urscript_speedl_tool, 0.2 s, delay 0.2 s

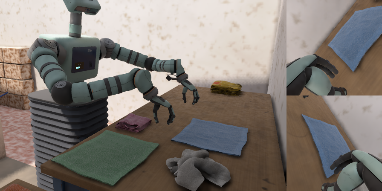R 85 336 897, 0 100 0, 100 0 -3, 33, tips 13 16 105, 18 62 105, 3 62 105. L 247 331 1174, -1 100 1, -83 -1 56, 33, tips 12 -16 105, 17 -63 106, 3 -63 105. Base. Camera 1214, 0 25 97, 100 -1 0

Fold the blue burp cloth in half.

speedl(in_tool([-0.008, 0.095, 0.072, -0.03, -0.01, 0.52]), a=5) # right
rq_move(151) # right
set_thumb([0.000, 0.000, 0.000]) # right
set_index([0.000, 0.000, 0.000]) # right
set_middle([0.000, 0.000, 0.000]) # right
speedl(in_tool([0.071, -0.090, 0.072, 0.03, 0.00, 0.00]), a=5) # left
rq_move(150) # left
set_thumb([0.000, 0.000, 0.000]) # left
set_index([0.000, 0.000, 0.000]) # left
set_middle([0.000, 0.000, 0.000]) # left
set_base([0.000, 0.000, 0.00])
